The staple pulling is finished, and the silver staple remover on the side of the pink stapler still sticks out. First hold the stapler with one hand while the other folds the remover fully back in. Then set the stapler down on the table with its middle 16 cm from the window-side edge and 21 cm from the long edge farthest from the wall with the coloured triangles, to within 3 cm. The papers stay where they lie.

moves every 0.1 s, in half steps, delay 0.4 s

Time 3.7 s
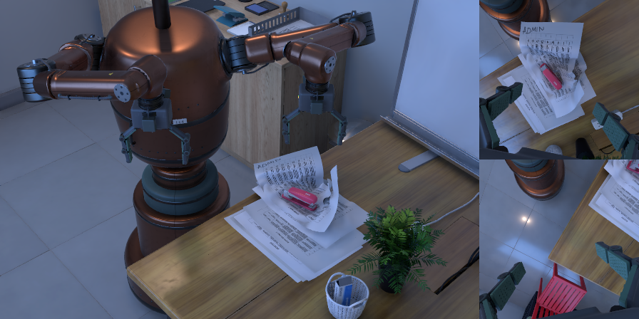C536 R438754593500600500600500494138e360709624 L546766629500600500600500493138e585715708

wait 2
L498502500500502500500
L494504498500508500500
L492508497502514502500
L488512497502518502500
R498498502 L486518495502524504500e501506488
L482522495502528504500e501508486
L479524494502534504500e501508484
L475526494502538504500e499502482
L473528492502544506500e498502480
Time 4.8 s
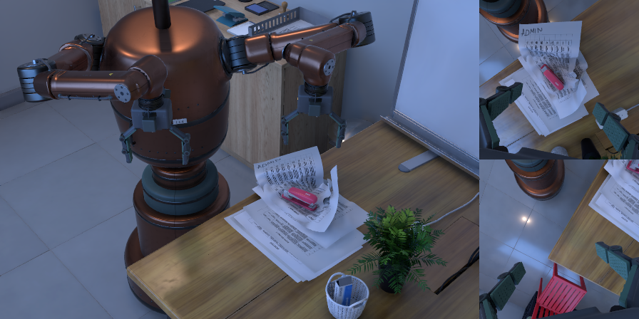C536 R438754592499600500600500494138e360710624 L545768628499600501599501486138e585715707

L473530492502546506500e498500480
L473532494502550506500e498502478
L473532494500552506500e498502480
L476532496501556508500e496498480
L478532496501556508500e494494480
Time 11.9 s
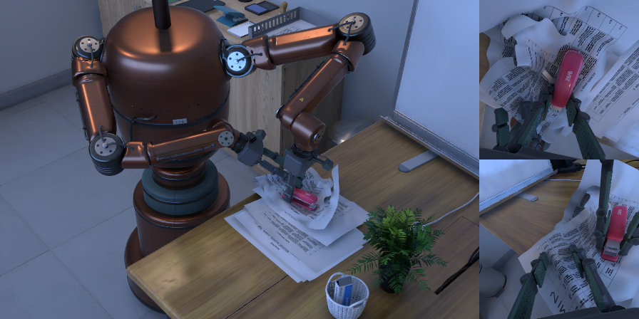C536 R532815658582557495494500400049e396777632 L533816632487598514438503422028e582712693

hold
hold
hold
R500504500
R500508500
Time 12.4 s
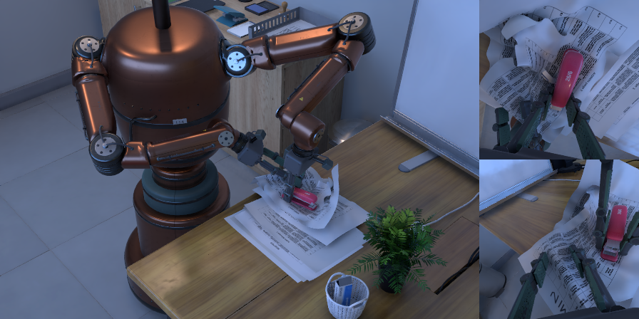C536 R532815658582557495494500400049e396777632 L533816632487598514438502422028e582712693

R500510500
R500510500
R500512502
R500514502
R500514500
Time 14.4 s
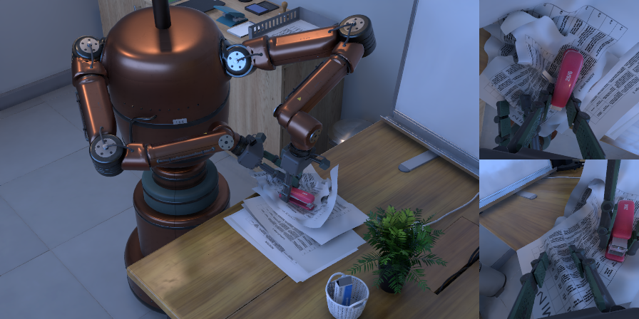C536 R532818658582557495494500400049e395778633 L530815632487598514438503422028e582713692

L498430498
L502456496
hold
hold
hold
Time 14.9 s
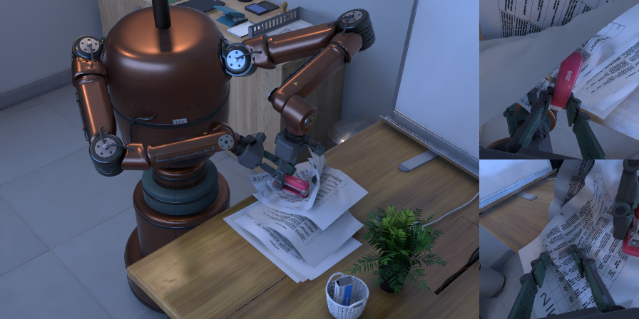C536 R533818658582557494494499400050e395778633 L525801631485598514438502421028e581709694

hold
hold
hold
hold
hold
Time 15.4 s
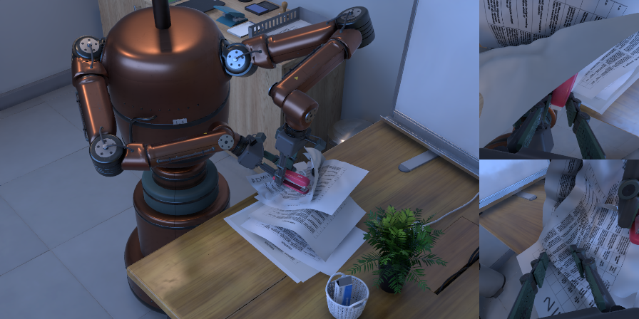C536 R533818658582557495494499400050e395778633 L525797631485598514438502421028e581707694

hold
hold
hold
hold
hold
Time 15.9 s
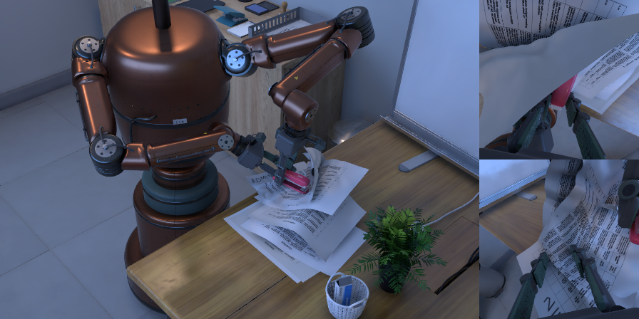C536 R533818658582557494494499400050e395778633 L525797631485598514438502421028e581707694

hold
L500508498
L500520496
L496530496
R498502504 L494532497
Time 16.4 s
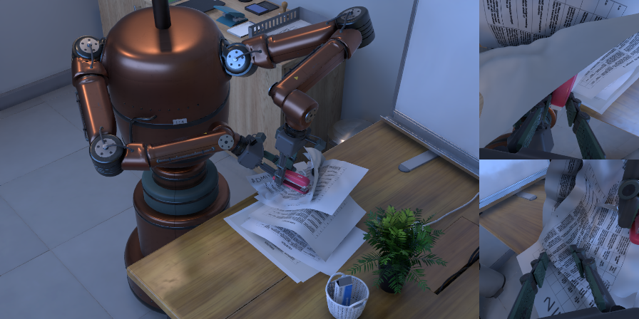C536 R533818658582557494494499400050e395778633 L525797631485598514438502421028e581707694

L488532497
R498500502500500500500 L486530497
R500500500 L486530497
L488526497
L490518499
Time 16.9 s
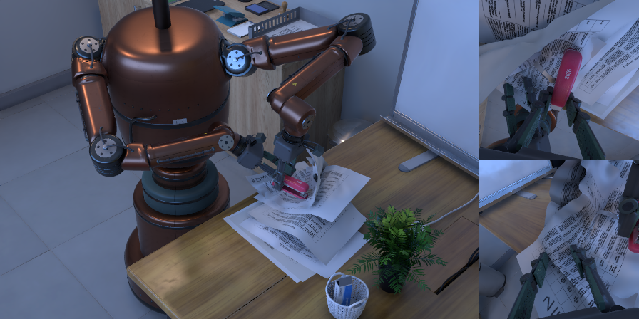C536 R532818658582557495494500400050e395778633 L525803630487598514437503422028e582711692

hold
hold
hold
hold
hold
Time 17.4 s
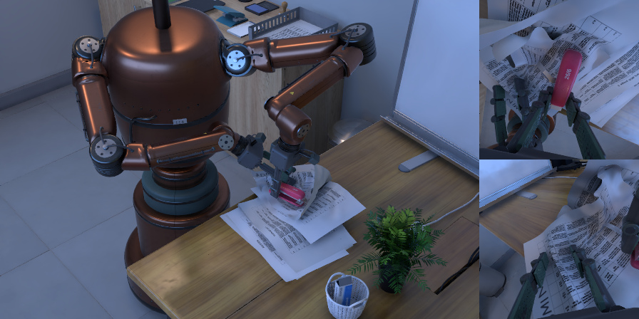C536 R532818658582557495494500400049e395778633 L522808629487598514437503422028e583718688

hold
hold
hold
hold
hold
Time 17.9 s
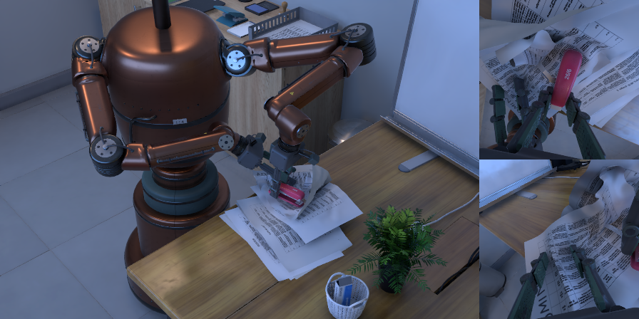C536 R532818658582557495494500400049e395778633 L522809629487598514437503422028e583718688

hold
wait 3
L510502503
L523506506
L531508510
R500496500 L529510510
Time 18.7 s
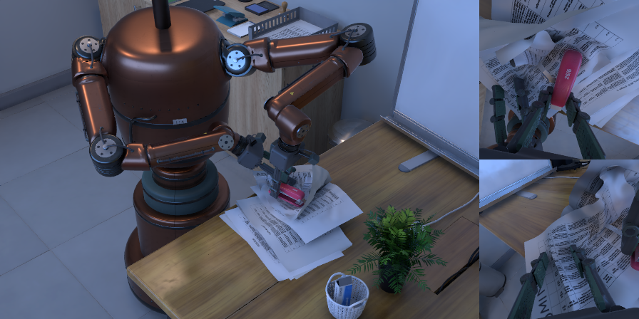C536 R532818658582557495494500400049e395778633 L522809629487598514437503422028e583718688

R500474500 L523516508
R500450500 L514520505
R506428500500504500500 L508516503
R516424497502506500500
R539440489504516500500
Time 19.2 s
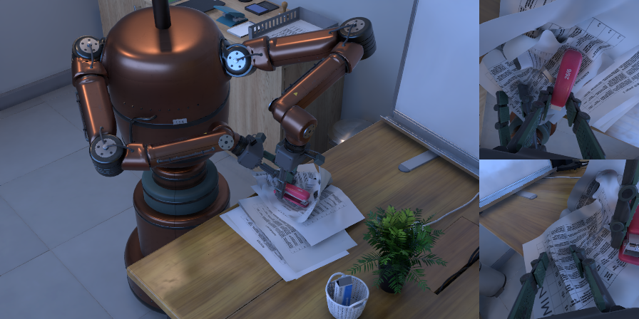C536 R532818658582557495494500400049e395778633 L527810630486598514437502422028e582714691

R560468477506524500500e564492521
R572494476508528497500e571506530
R566512477506526498500
R543534484504518498500
R519548492
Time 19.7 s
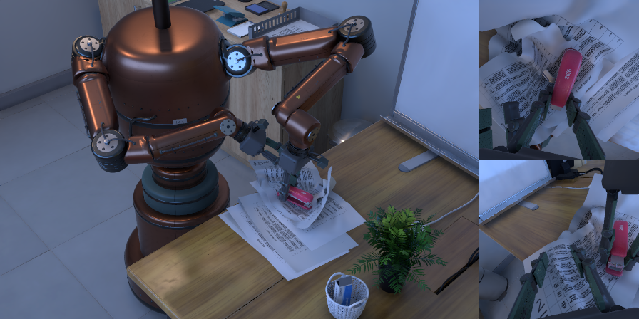C536 R535804657581558492489501401050e400773632 L529813631487598514438503422028e583714692

R504554498 L498498500
R500548500
R500532502
hold
hold
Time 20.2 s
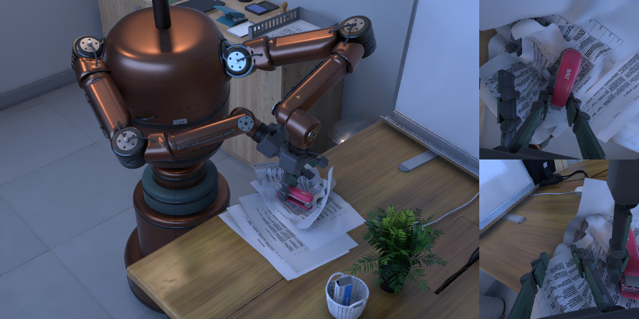C536 R548808653580558481473506404050e412776638 L529813631487598514438503422028e582714692

hold
hold
hold
hold
R498500500
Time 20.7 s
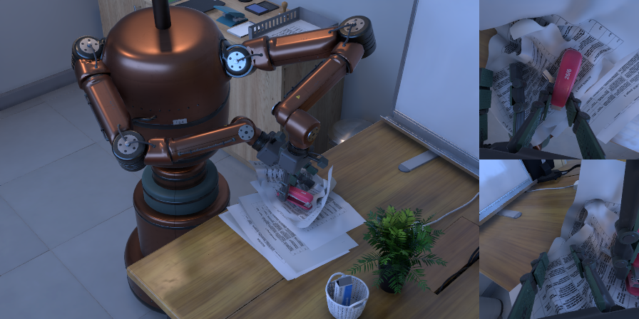C536 R548815653580557481473506404050e411779640 L529813631487598514438503422028e582714692

R498504500
R498506500
R500508500
R500508500
R500508500
R498506500
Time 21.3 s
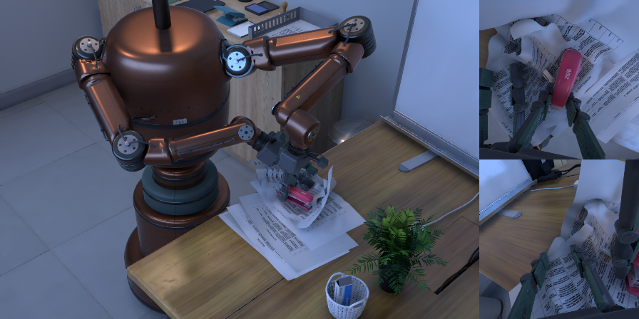C536 R548815653580557481473506404050e411780640 L529813631487598514438503422028e583714692

R498506500
R498508500
R500508500
R500510500
R500508500
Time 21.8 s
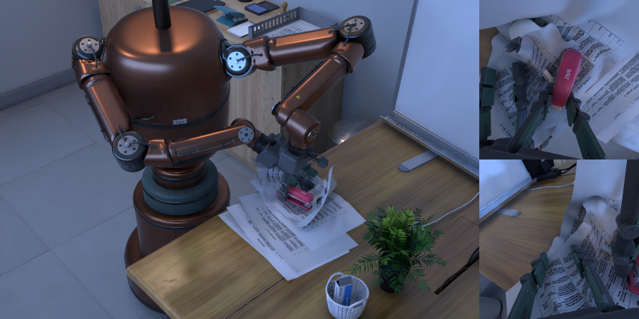C536 R548817653580557481473506404050e411780640 L529813631487598514438503422028e583714692

R500500500500500500500
hold
hold
hold
hold
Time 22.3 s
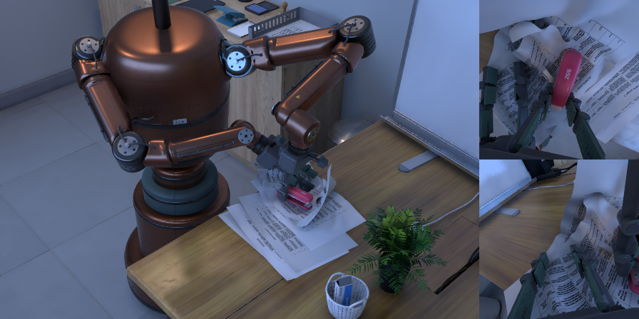C536 R548818653580557481473505404050e411781641 L529813631486598514438502422028e583714692

hold
R498504500
R498508500 L498498500
L486498497
R498508500502502502500 L473496492
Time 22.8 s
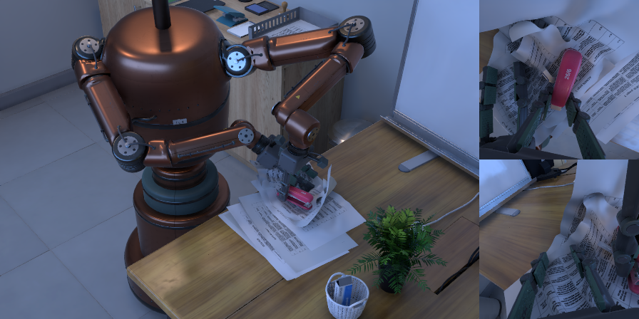C536 R548818653580557481473505404050e411781641 L529813631487598514438503422028e583714692

L465496489
L463496489
L461496489
L463492489
L469478490
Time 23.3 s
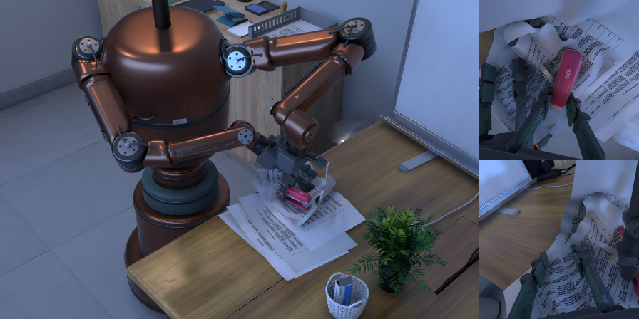C536 R548818653580556481473505404050e411781641 L527813630486598514438502422028e583716690

L475462494
R498506500502500502500 L484440497
L490426499
L496426498
L496442500
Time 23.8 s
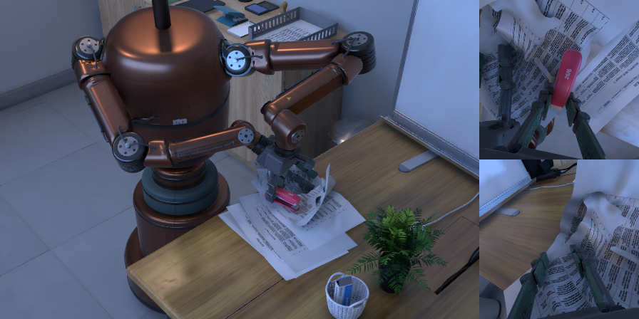C536 R548818653580557480473505404050e411782641 L518811628487598514438503422028e583724685

L498468500
L498486500
hold
hold
hold
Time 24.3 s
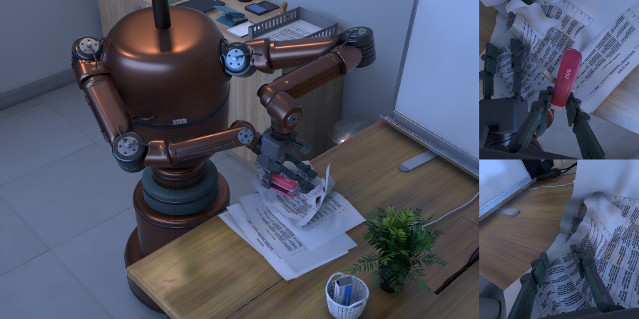C536 R548818653580557480473505404050e411781641 L516797627487598514438502422028e583718686

hold
L500500500
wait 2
R500506500502496502500 L500500500
R500506502502492502500
R502506502502486502500
R504506504502484500500
R506506503502482500500
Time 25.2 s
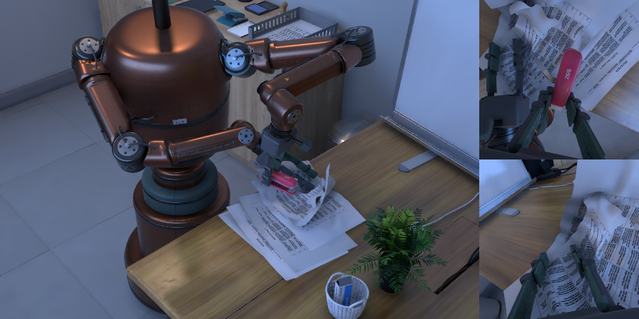C536 R548818653580557481473505404050e411781641 L516795627487598514438503422028e582718686

R506506502502484500500
hold
hold
hold
hold
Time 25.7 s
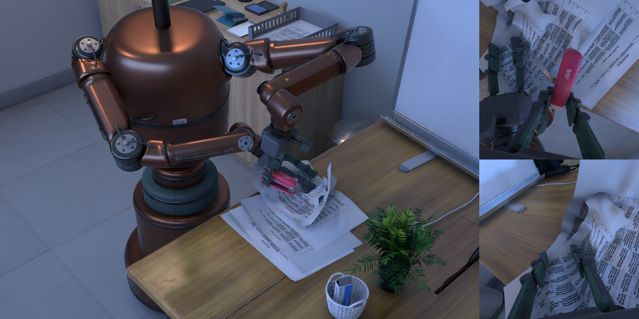C536 R549819653582557489483505402050e410778639 L516795627487598514438503422028e582718685

R496478500 L493498489506494502500
R492450501 L484498477512486503500
R488412501 L475496464520476502500
R482394499500500502460e494442472 L468496458524470504500
R471398490500500504460 L464494455526468504500
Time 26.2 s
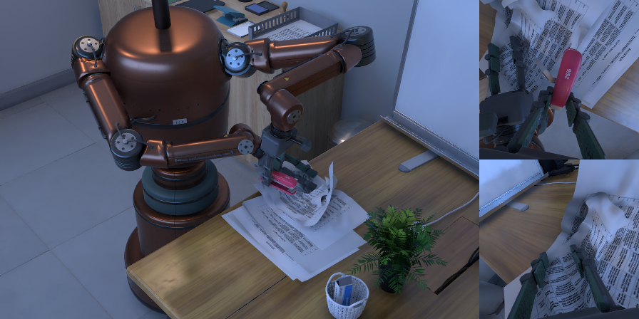C536 R549818653582557492486506401050e410777638 L516795627487598514438503422028e582718686

R458422475501498508460 L462496453526468504500
R447452460503498510460 L462496451526466504500
R438470451503498512462 L462494451528466504500
R433482447503500514500 L464494453527466506500
R433486445503500514500 L464494453527468506500
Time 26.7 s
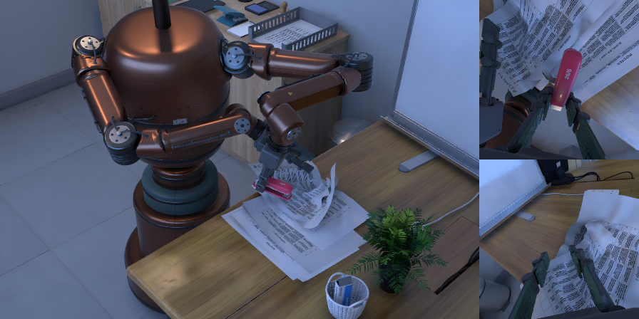C536 R544799652581559492486506401042e408767633 L510794618479594528455516412028e580732672

R433486445503498514500 L464496453525466508500
R433488445503498514500 L462498451525466508500
R433486445501498516500 L462498449525466510500
R433486447501500516500 L462500449523466512500e471520464
R433486447503500516500 L462500447521466514500e476518472
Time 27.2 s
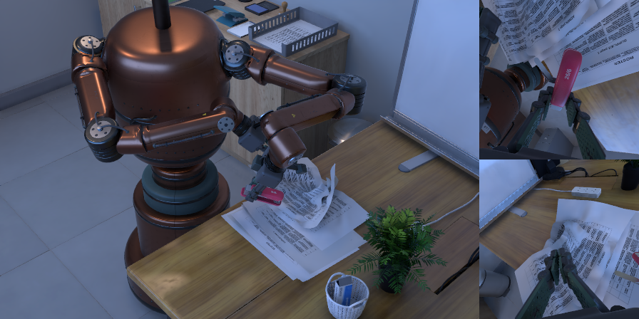C536 R530793640574567494486507401000e397759626 L501793607465585541478535409028e573742657

R433486447503498514500 L460502449521466514500
R433488445503498514500 L460504449519466516500
R433486445501498514500 L460504447520464518500
R433486445501500516500 L462504447518464521500
R435486447503500516500 L464506447516464521500
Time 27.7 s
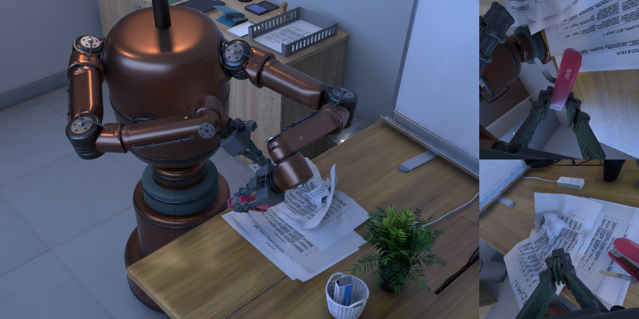C536 R514790628566575496486507401000e386754623 L492793595446572544499552414028e566748647

R435488445503500516500 L462508447514466523500
R433486445503500514500 L462506447512466523500
R433484447501498514500 L462508447512466525500
R433486445501500514500 L462508449512464525500e497532506
R433486447503500516500 L462510447512464525500
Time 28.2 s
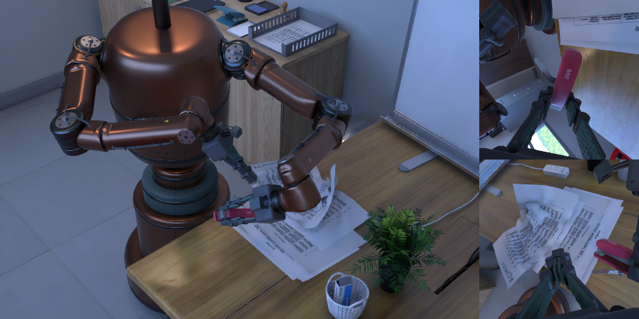C536 R499787615557582498486508401000e376749621 L483795582425555536512565425028e561755643

R433488445503500516500 L464510447510464523500
R433486447501498516500 L464510449510466523500
R433486447501498514500 L468512454510468523500
R433486447501500514500 L477524468508476521500
R431486445503500516500 L486538481503484518500
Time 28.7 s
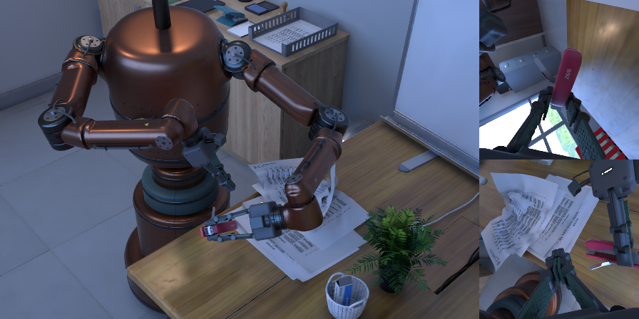C536 R483784602547588500486508401000e369744620 L474797569408536517517575436028e559763644

R433486445503500516500 L493546493501490514500
R435490445501498516500 L498544498501494510500e481548512
R444510450501500514500 L498534500e483538507
R458534457501500512500 L498526502
R484560473501500508500 L500514500
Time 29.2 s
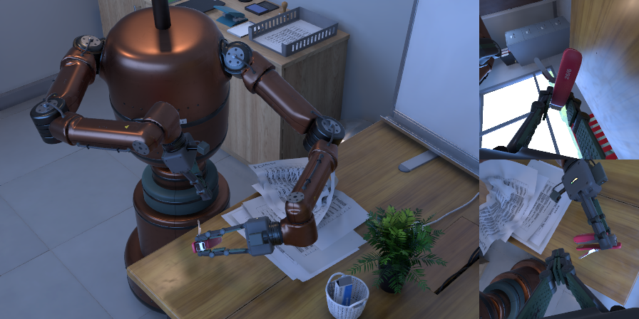C536 R467780589536593503486508401000e365738620 L469803561402519500516582444028e556773646

R505574490 L500506500
R516572501
R516560505 L498498502
R510536501
hold
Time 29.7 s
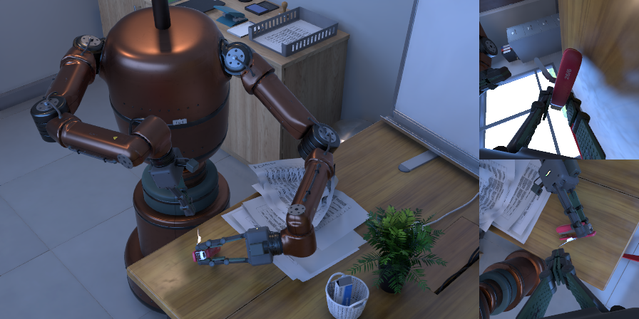C536 R458787579528596505486509401000e366737620 L469810561401516498514582445028e553781647

hold
R500498502
hold
hold
hold
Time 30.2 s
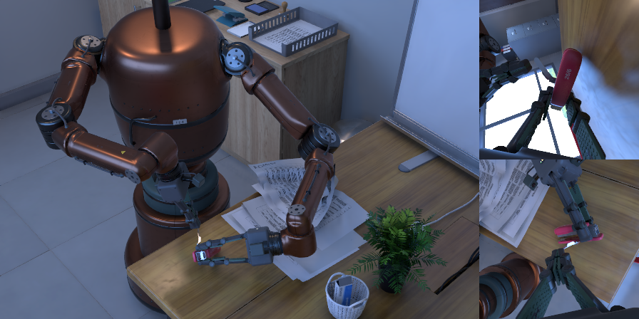C536 R461797580527596504486508401000e368743620 L468810561401516498514582445028e553781647

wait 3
R504510502498500500500
R508522503494500500500
R510530505488502501500
R510530505484504501500
R508528505476506504500
R509538507470508506500
R510546505464510507500
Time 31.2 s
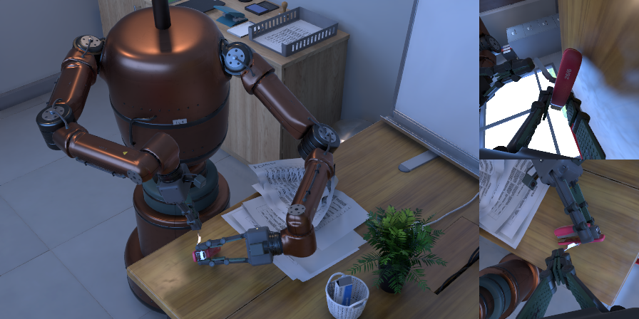C536 R462800580527596502485506401000e368744620 L468810561401516498514582445028e553781647

R512552503462512507500
R508550497462512507500
R506546496464510507500
R503540494470508506500
R501534492478508504500
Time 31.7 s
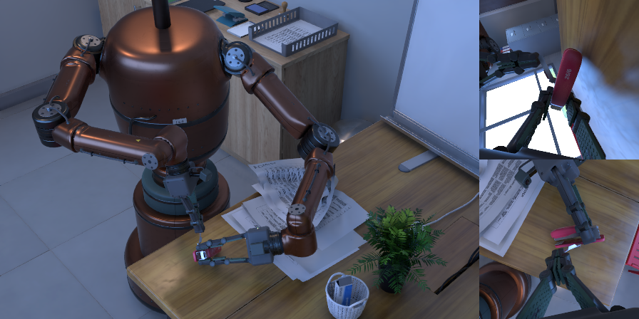C536 R464804582523595478479483404000e365742620 L469810561401517498515582444028e553781647

R499528492488504503500
R499522492 L496500502504500504500
hold
hold
hold
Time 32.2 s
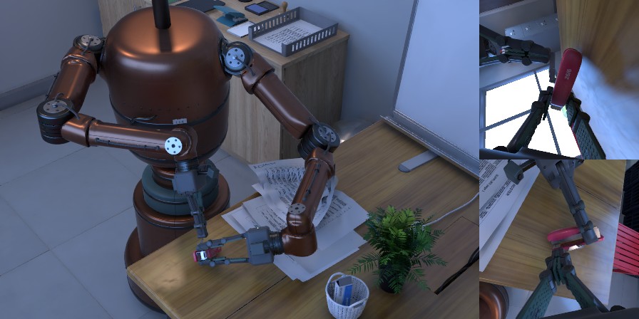C536 R466809582518587453474458413000e368739620 L469810561401517498515581444028e553781647

R499526488496504502500
R499534486490504503500
R501538482488506503500
R501536482488504503500
R499532484
hold
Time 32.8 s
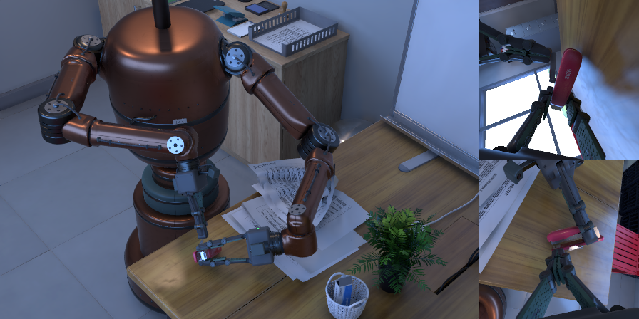C536 R466809582517586452474457414000e369739620 L469810561401517498515582444028e553781647

hold
R498514494502502500500
R498498502
R495482514
R492462527 L495496506502500500500
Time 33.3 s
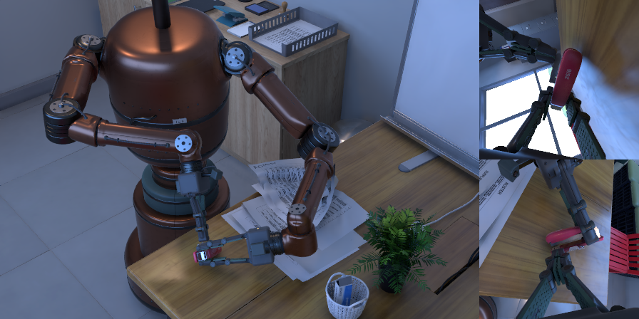C536 R467811581515582444472449419000e371739620 L469810560401517497515581444028e553781647

R487440539 L498484504501498492500
R478430548 L500468500501496482500
R456434548 L502456498502494470500
R433446542 L504454496501492464500
R416468529 L505466492503492460500
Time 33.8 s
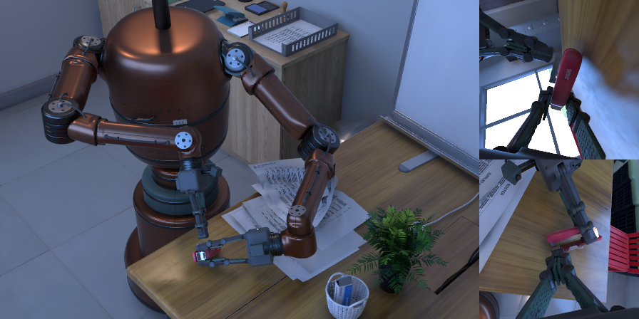C536 R466808583514582445471450418000e371737620 L468810561401516498514583445028e553781647

R413486515 L507484485503492460500e519420486
R426498508 L510498481503490460500
R446500502 L512504479503490458500
R470500502 L512506479503490458500
L512506477503492458500
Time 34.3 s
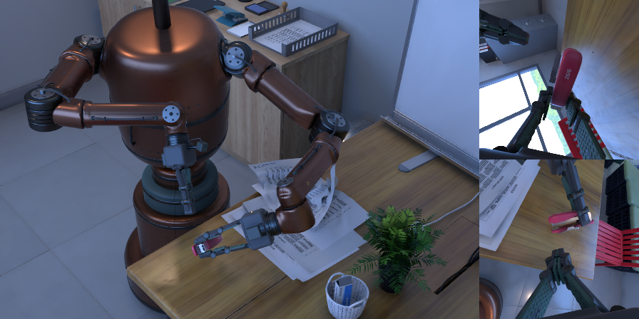C536 R455795593515582444471449419000e359729621 L469801560408538494535577447028e561768648

L512506477503492460500
L512506479503490460500
L510506479501490458500
L510506479501490458500
L512506477503490458500
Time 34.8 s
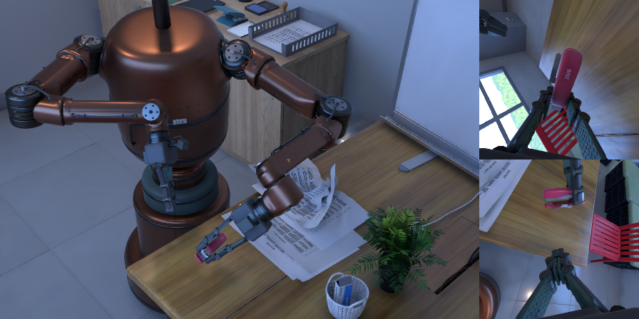C536 R444794594515582444471450418000e348728623 L471802555426566489562562452028e560753643

L512506479503490460500e459466461
R500500502 L512506479503492458500
L510506479501492458500
L510514481501492460500
L509526485501492464500
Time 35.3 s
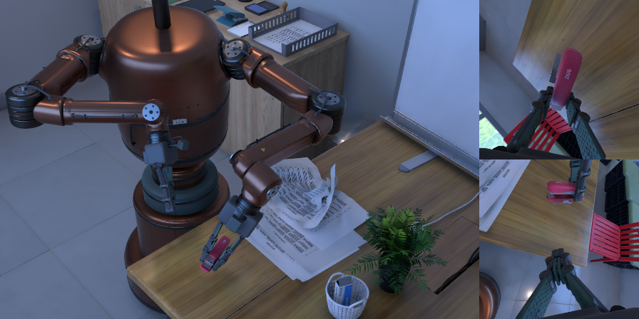C536 R444795594514582445471450418000e348728623 L474804550452587486582539459028e554745635

L507542491502492470500
L504550496502494476500
L502546500501496486500
L500536502
L500526502500500498500
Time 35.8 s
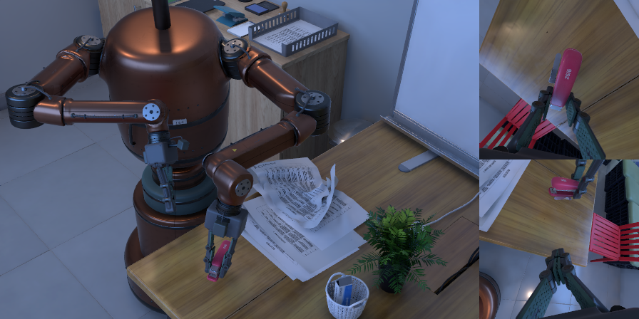C536 R444794594514582444471450418000e348728623 L477807545483597485593511465028e543740626

L500520502
L498512500
hold
hold
hold
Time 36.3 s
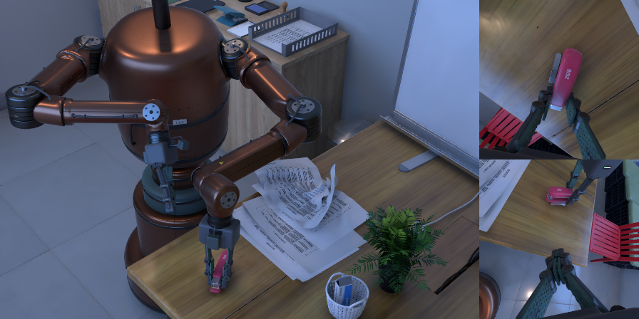C536 R444795594514582445471450418000e348728623 L478817545495599486595500468028e537743624

L500500502500500500528
hold
hold
hold
hold
